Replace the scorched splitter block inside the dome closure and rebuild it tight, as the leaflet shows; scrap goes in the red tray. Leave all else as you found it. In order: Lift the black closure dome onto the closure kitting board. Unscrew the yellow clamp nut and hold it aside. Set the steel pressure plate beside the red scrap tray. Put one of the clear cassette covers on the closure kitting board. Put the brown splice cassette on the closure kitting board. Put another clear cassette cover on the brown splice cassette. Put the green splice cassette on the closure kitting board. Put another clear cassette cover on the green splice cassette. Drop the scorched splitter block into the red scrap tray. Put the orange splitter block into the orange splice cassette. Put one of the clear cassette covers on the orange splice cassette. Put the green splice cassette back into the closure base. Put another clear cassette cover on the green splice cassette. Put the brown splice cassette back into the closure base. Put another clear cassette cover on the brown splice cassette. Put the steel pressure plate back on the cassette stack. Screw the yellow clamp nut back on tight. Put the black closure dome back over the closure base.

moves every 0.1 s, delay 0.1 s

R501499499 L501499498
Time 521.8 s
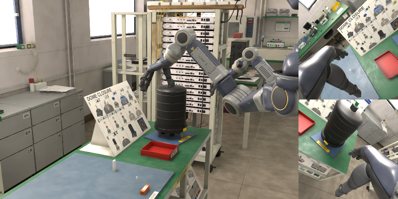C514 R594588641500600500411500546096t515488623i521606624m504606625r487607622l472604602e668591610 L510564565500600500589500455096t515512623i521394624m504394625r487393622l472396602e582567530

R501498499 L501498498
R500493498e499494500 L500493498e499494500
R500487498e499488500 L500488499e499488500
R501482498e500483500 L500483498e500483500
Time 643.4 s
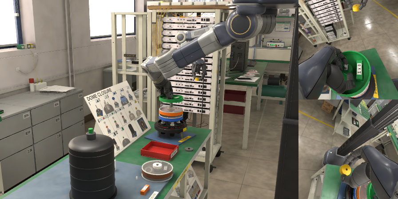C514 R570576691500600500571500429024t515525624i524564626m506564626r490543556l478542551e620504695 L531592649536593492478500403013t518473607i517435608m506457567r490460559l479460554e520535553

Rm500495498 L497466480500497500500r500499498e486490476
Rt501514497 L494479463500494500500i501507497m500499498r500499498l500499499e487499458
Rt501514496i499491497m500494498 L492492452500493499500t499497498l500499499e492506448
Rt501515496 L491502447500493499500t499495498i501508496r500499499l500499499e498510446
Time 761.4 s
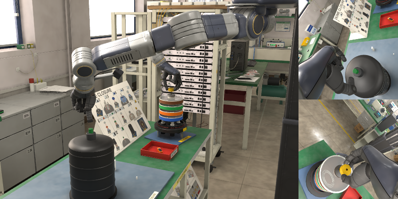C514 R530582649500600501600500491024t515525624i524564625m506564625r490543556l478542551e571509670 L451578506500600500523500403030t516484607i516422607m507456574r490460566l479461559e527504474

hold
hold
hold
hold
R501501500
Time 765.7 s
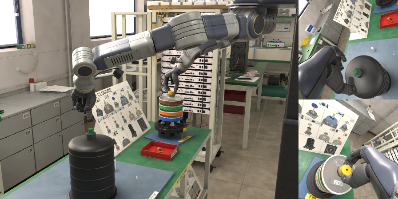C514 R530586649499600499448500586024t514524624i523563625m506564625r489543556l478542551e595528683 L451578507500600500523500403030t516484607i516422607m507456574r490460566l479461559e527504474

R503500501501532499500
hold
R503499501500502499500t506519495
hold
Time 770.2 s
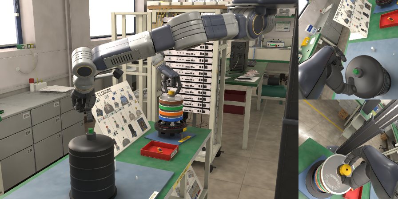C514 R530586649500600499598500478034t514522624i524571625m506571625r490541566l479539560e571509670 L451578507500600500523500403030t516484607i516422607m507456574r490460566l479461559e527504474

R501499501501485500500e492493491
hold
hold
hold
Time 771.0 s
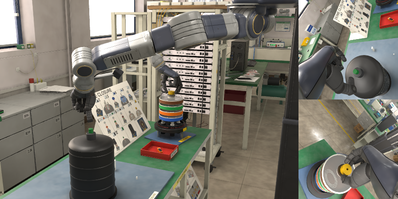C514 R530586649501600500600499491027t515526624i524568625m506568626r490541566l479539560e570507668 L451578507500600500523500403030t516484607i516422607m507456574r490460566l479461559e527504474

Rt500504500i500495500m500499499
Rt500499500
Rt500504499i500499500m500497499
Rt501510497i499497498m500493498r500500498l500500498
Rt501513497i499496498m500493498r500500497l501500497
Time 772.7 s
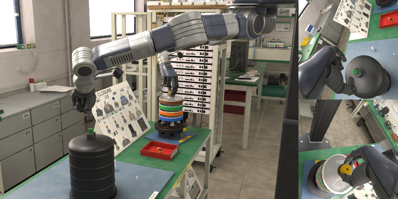C514 R530586649501600501515500401023t515528624i524565625m506567625r490542557l478541551e596520686 L451578507500600500523500403030t516484607i516422607m507456574r490460566l479461559e527504474

R501500501500553501500e549505517
R501500501500552501500
R501500501500547501500e536494510
R500500501500541500500
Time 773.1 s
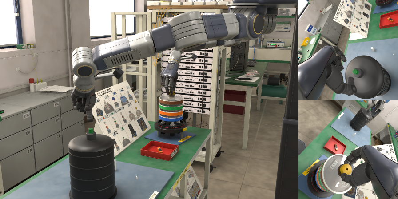C514 R530586649500600500441500419023t516528624i524566625m506567626r490542556l478542551e616520692 L452578507500600500523500403030t516484607i516422607m507456574r490460566l479461559e527504474

R500500502500537500500
R500500502500533501500e504471506
R501500502500529501500
R501500501500527500500
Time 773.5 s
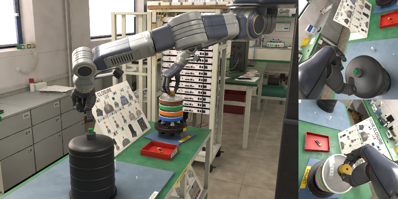C514 R530586649500600500409500458023t516528624i524566625m506566626r490542556l478542551e620510694 L451578507500600500523500403030t516484607i516422607m507456574r490460566l479461559e527504474

R501500501500528499500
R501501501500533499500t499516495
R501500501501537500500
R501500502501541501500
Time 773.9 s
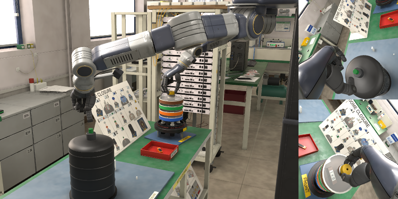C514 R530586649501600500400501505023t515528624i524565625m506567626r490542556l478542551e620519693 L451578507500600500523500403030t516484607i516422607m507456574r490460566l479461559e527504474

R501500502501547500500e479542483
R501500502500552500500
R501500502501554500500e457531474
R501500502501554500500
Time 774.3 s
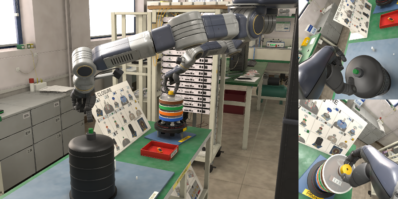C514 R530586649500600499432500573023t515527624i524565625m506566626r490542556l478542551e607536683 L451578507500600500523500403030t516484607i516422607m507456574r490460566l479461559e527504474

R501500502501553500500e456521467
R503500502500543499500
R503500501500521499500
hold
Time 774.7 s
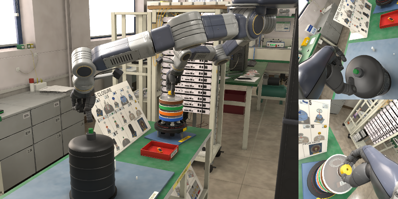C514 R530586649500600500484500599023t514527624i523564625m506566626r490542556l478542551e594543672 L451578507500600500523500403030t516484607i516422607m507456574r490460566l479461559e527504474

hold
R503500501500500500500
hold
R502499500
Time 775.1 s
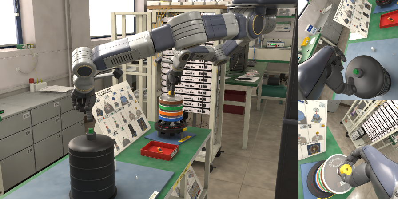C514 R530586649500600500485500599023t515527624i524565625m506566625r490542556l478542551e594543672 L451578507500600500523500403030t516484607i516422607m507456574r490460566l479461559e527504474

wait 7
Rt500513497i499495499m500494498
Rt500504499i500498499m500498499
Rt500499500i500501500m500501500
Rt500498500i500502500m500502500
Rt500497500i500503500m500503500
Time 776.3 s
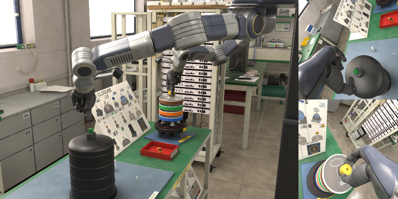C514 R530586649500600500484500599027t515525624i524567625m506568626r490542556l478542551e594543672 L451578507500600500523500403030t516484607i516422607m507456574r490460566l479461559e527504474

Rt500496500i500504500m500503500
Rt500497500m500503500
Rr500499502l500499501
R501500501500497500500r500499504l501497503
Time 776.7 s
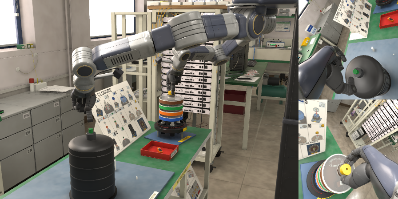C514 R530586649500600500484500599034t515522624i524570625m506572626r490542557l478541551e594543672 L451578507500600500523500403030t516484607i516422607m507456574r490460566l479461559e527504474

R501500501500478500500l501498505
R501500501500457500500i500501500r500499506l500499503e531484528
R503499501500448500500l500500502
R503499501500447500500r500499505l500500502e543473531
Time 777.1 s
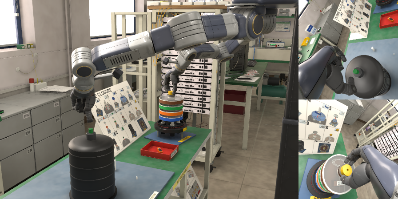C514 R530586649501600500436500577035t515522624i524571625m506572626r490540563l478539556e606537682 L451578507500600500523500403030t516484607i516422607m507456574r490460566l479461559e527504474

R502500500499447500500r500500502
R502500499499448500500r500500502l501500502e535463523
R502499499499452501500
R501499500499458501500l500500502
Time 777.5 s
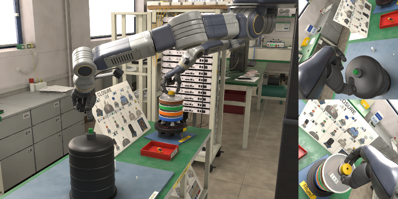C514 R530586649501600501400501510035t515522624i524571625m506572626r490540566l479539558e620522692 L451578507500600500523500403030t516484607i516422607m507456574r490460566l479461559e527504474

R501499501499463501500
R501498501499468501500l500500501
R500498502499472501500
R499498501500474500500
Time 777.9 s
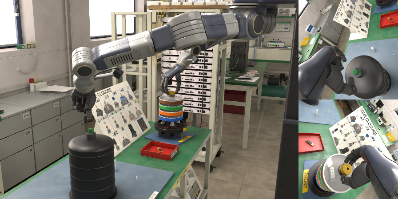C514 R530586649500600500408501460035t515522624i524571625m506572626r490540566l479539559e618506695 L451578507500600500523500403030t516484607i516422607m507456574r490460566l479461559e527504474

R500499501500472500500e500520498
R501500500499468500500
R502499500499464500500
R501499499500460500500
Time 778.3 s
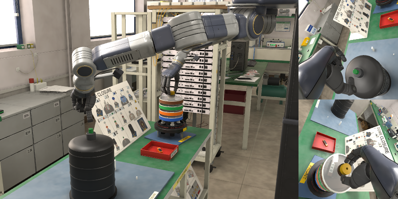C514 R530586649501600500437501422035t515522624i524571625m506572626r490540566l479539559e616516693 L451578507500600500523500403030t516484607i516422607m507456574r490460566l479461559e527504474

R501500499500454500500e464511489
R501500500500448500500e454501486
R501499500500447500500
R500499500500447500500e448493477
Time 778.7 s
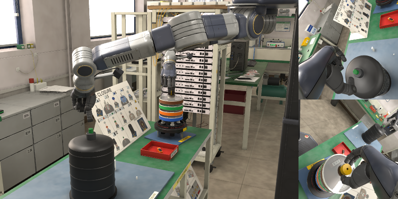C514 R530586649500600500507500400035t515522624i524571625m506572626r490540566l479539559e598519687 L451578507500600500523500403030t516484607i516422607m507456574r490460566l479461559e527504474

R501500500500447500500
R502500500501447500500e454490471
R502499501501447500500
R501499502501446500500e464489470
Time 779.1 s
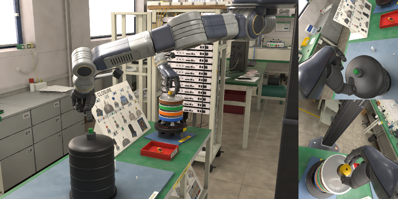C514 R530586649500600499577499436035t515522624i524571625m506572626r490540566l479539559e579515676 L451578507500600500523500403030t516484607i516422607m507456574r490460566l479461559e527504474

R501500502502446500500
R501499501502457500500
R502499501501479500500
hold
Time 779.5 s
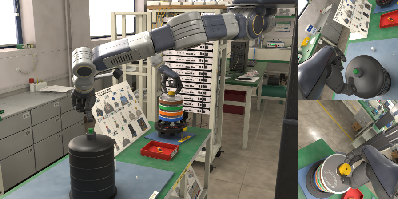C514 R530586649501600500600499490035t515522624i524571625m506572626r490540566l479539559e571512669 L451578507500600500523500403030t516484607i516422607m507456574r490460566l479461559e527504474

hold
hold
hold
Rt500503500i500497500m500496499
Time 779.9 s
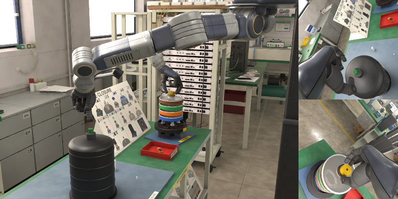C514 R530586649501600500600499490035t515522624i524571625m506572626r490540566l479539559e571512669 L451578507500600500523500403030t516484607i516422607m507456574r490460566l479461559e527504474

R501500500t500505500i500495500m500494499
R501500500500499501500i500495500
Rt500504500i500495500m500496500
R502499501500500500500t500499500i500499500m500501500
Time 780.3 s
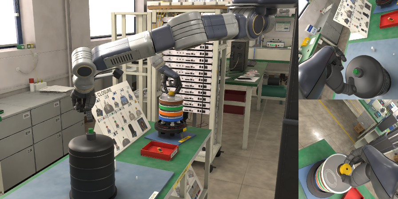C514 R530586649500600500600500491026t515526624i524567626m506567625r490540566l479539559e571512669 L451578507500600500523500403030t516484607i516422607m507456574r490460566l479461559e527504474

Rt500506499i499497499m500498499r500500499l500500499
Rt501513497i499494498m500495498r500500497l500500498
Rt502517495i499492497m500492497l501500497
R502500501500502500500i499492498r500500497e498497498
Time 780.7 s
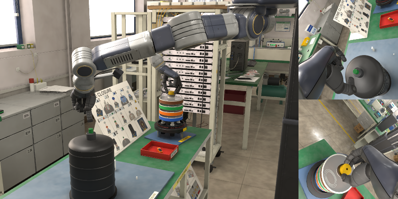C514 R530586649500600500600500491024t515528624i524567625m506566625r490540564l479539557e571512669 L451578507500600500523500403030t516484607i516422607m507456574r490460566l479461559e527504474

R502500501500520500500t502516496i499490498m500492498r500500497l501501497e505502504
R502500501500541501500i499491498
R502500501500551501500r500500497l500500498e523511521
R502500501500553500500l500500498
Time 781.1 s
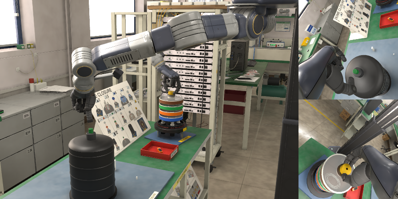C514 R530586649500600501582500443023t514528624i524566625m506565625r491540561l479540554e577514674 L451578507500600500523500403030t516484607i516422607m507456574r490460566l479461559e527504474

R502500501499553500500t503516495r499500497l500500498e535511526
R502500500499553501500
R502500500500553501500r500501498l500501498e547507526
R502500500500553500500
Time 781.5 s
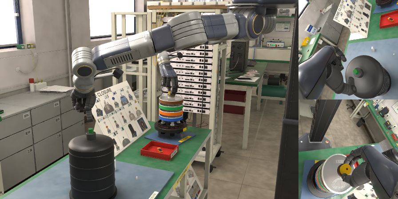C514 R530586649500600500515500401023t514528624i524566625m506565625r490540558l479540552e596518686 L451578507500600500523500403030t516484607i516422607m507456574r490460566l479461559e527504474

R502500500500553500500e549502518
R502500500500552501500m500493497r499501499l500501499
R502500500500546501500e535493510
R502500500500540501500e522477509
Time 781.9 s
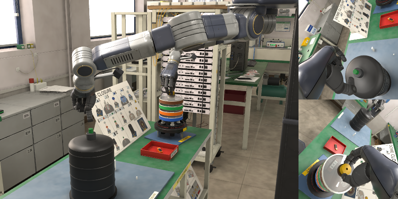C514 R530586649501600500442500419023t514528624i524566625m506565625r490541557l478541551e615517692 L451578507500600500523500403030t516484607i516422607m507456574r490460566l479461559e527504474

R501500500501536501500r500502499
R501500500500530500500e499467504
R501500500500524500500
R501500500500521500500e485469498
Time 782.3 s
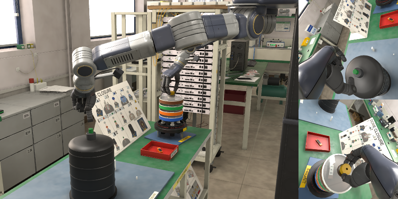C514 R530586649501600500411501454023t515528624i524566625m506565625r490543556l478542550e616503694 L451578507500600500523500403030t516484607i516422607m507456574r490460566l479461559e527504474

R502500500500520500500
R502500499500521500500
R502501499500527500500
R502501500500534500500t505517496
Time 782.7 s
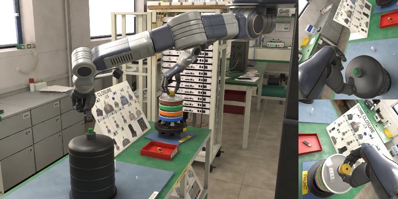C514 R530586649501600500401501487023t514527624i524566625m506565625r490543556l478542550e616504694 L451578507500600500523500403030t516484607i516422607m507456574r490460566l479461559e527504474

R501500500500540500500e498549493
R501500500500546500500
R501500500500551500500e470541482
R500500500501554500500
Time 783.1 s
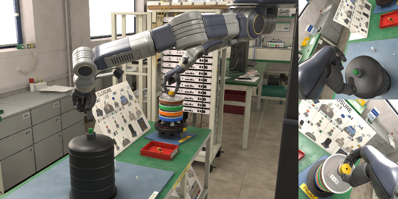C514 R530586649500600499414500552023t515527624i524566625m506565625r490543556l478542550e611524690 L452578507500600500523500403030t516484607i516422607m507456574r490460566l479461559e527504474

R500500500501554500500e454531471
R500500500500554500500
R501500500501548499500e463522468
R501500500501529499500
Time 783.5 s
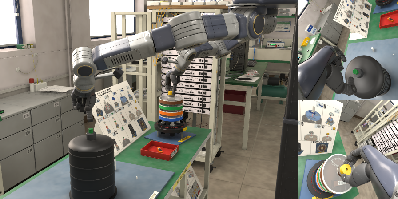C514 R530586649499600500476500597023t514527624i524565625m506565625r490543556l478542550e594536677 L451578507500600500523500403030t516484607i516422607m507456574r490460566l479461559e527504474

hold
hold
R502500501500500500500
hold
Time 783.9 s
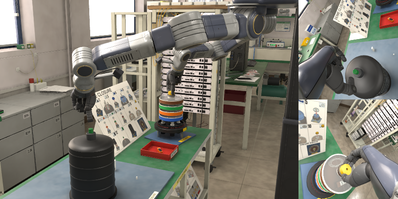C514 R530586649499600500484500599023t514527624i524565625m506565625r490543556l478542550e592537675 L452578507500600500523500403030t516484607i516422607m507456574r490460566l479461559e527504474

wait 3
Rt503510498i499496499m500496499
Rt500501500i500499500m500499500
Rt500499500i500501500m500501500
Rt500498500i500503500m500503500
Rt501497500i500504500m500504500
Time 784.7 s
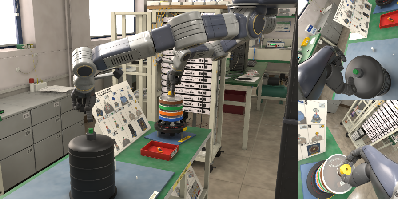C514 R530586649499600501484499599026t514525625i524567625m506566625r490543556l478542550e592537675 L451578507500600500523500403030t516484607i516422607m507456574r490460566l479461559e527504474

Rt501497500m500504500
Rm500502500
Ri500501500m500501500r500498504l501498502
Rm500501500r500499503l500498505
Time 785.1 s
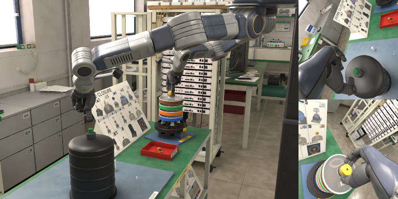C514 R530586649499600500484499599033t514522625i524570625m506570625r490543556l478541551e592537675 L451578507500600500523500403030t516484607i516422607m507456574r490460566l479461559e527504474

Rr500498507l500499504
R501499500500490499500r500500504l500499506
R501500500500469499500r500500504e519487519
R501500500499453500500r500500502
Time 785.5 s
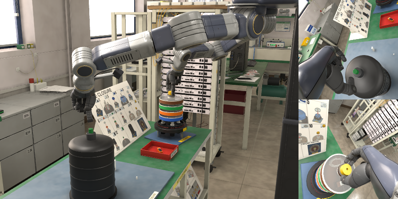C514 R530586649500600500472500596034t514522625i524571625m506571625r490541563l478539557e596535679 L451578507500600500523500403030t516484607i516422607m507456574r490460566l479461559e527504474

R502500501499448500500r500500502l501500502e541473532
R503499501500447501500
R502499500500446500500t501500500r500499501e539464524
R502500499499449500500r500499501e528458518
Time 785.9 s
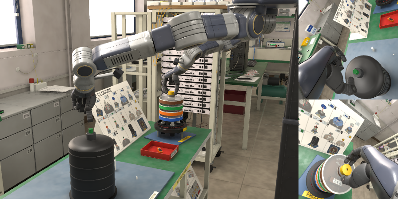C514 R530586649501600501412500547034t515522625i524571625m506571625r490541565l479539560e613522691 L452578507500600500523500403030t516484607i516422607m507456574r490460566l479461559e527504474

R501499499499456500500
R501499500499460500500
R501499500498466501500e489448502 Le500500501
R500498501498475501500
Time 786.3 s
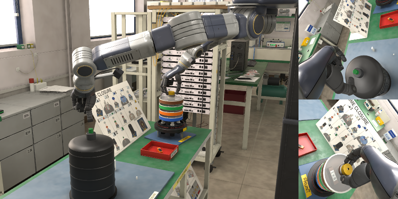C514 R531587649502600501402502483034t515522625i524571625m506571625r490540566l479539560e614501694 L451578507500600500523500403030t516484607i516422607m507456574r490460566l479461559e527504474

R500498502499480501500
R500498501500482501500
R501499500500481501500
R502500500500479500500
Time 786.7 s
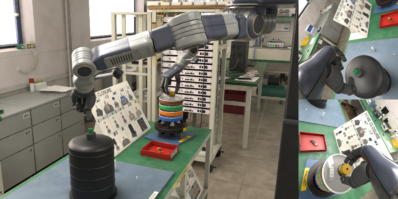C514 R530586649501600501411501454034t515522625i524571625m506571625r490540566l479539560e613498694 L451578507500600500523500403030t516484607i516422607m507456574r490460566l479461559e527504474

R502500501500473500500
R501499500500466500500
R501499499499461500500e484528493
R501500500500455500500e469516490
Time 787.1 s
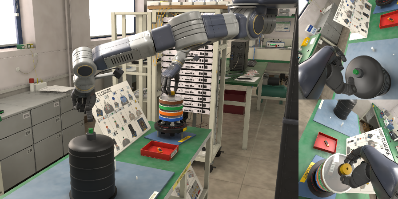C514 R530586649501600500440501420034t515522625i524571625m506571625r490540566l479539560e612513693 L452578507500600500523500403030t516484607i516422607m507456574r490460566l479461559e527504474

R501500500500449500500
R501500500500447500500e450503481
R501500500500447500500
R501499500501447500500e448494472
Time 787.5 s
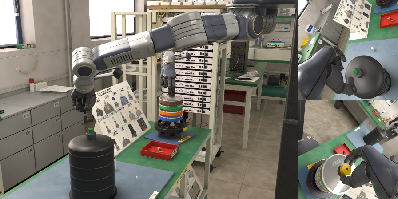C514 R530586649500600499513499401034t515522625i524571625m506571625r490540566l479539560e593515685 L451578507500600500523500403030t516484607i516422607m507456574r490460566l479461559e527504474

R502499500501446500500
R502499501501446500500e457491468
R502500501501447500500
R501500502502447501500e470490473
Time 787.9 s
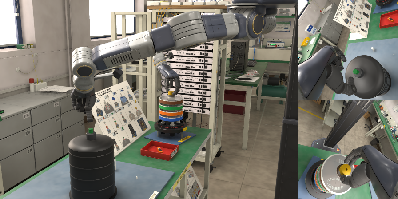C514 R530586649500600499581499441034t515522625i524571625m506571625r490540566l479539560e575512673 L451578507500600500523500403030t516484607i516422607m507456574r490460566l479461559e527504474

R501500502502453501500
R501499501501474500500
hold
R502499502501499500500
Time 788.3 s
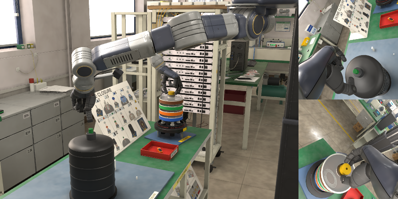C514 R530586649500600500600500491034t515522625i524571625m506571625r490540566l479539560e570510668 L451578507500600500523500403030t516484607i516422607m507456574r490460566l479461559e527504474

hold
Rt500506500i499495500m500496500
R501500500
Rt500506500i500494500m500495500
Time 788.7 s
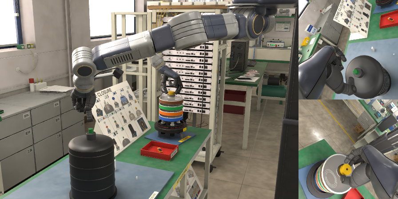C514 R530586649500600500600500491029t515524625i524568626m506569625r490540566l479539560e570509668 L451578507500600500523500403030t516484607i516422607m507456574r490460566l479461559e527504474

Rt500500499i500499500m500495500
Rt499502499i500498499m501500500
Rt500510498i499495499m500498499r500500499l500501499
Rt501516496i499493498m500496498r500500497l500500497
Rl501500497
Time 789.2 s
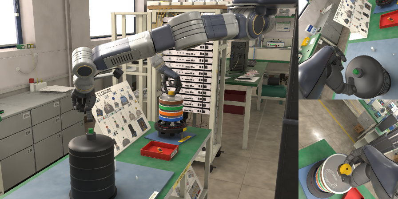C514 R530586649500600500600500491025t515527624i524566626m506566625r490540564l479539559e570510668 L451578507500600500523500403030t516484607i516422607m507456574r490460566l479461559e527504474

R502499500500507500500m500495498r500500497l501500497
R502499500500527501500i499493498r500500497l501501497e508504508
R502499500500545501500
R503499500499552500500i499492498m499494498r500500497l500500498e523510522
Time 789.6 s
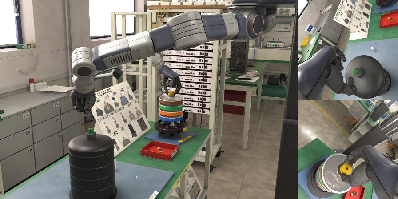C514 R530586649500600501589500455024t515527624i524566625m507567625r490540561l479540555e574512672 L451578507500600500523500403030t516484607i516422607m507456574r490460566l479461559e527504474

R502499500499552500500t501514496l500500498
R502499500500552501500t502516496m499493498r500501497l500500498e537507528
R502499500500553501500t503517496i498492498l500501498
R502499500500553500500e546505525
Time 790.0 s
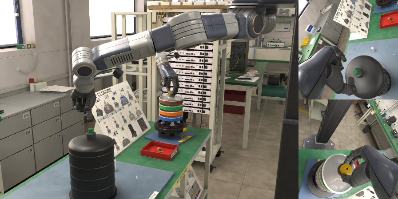C514 R530586649500600501529501404024t515527624i524565625m506566625r490541558l479540552e591515684 L451578507500600500523500403030t516484607i516422607m507456574r490460566l479461559e527504474

R501499500500553500500r499501499l500501499
R501499500500553501500t503518495m500493497l500501499e546497518
R501499500500551501500t502518495i499491498r500501499
R501499499499544501500r500501499e527484509
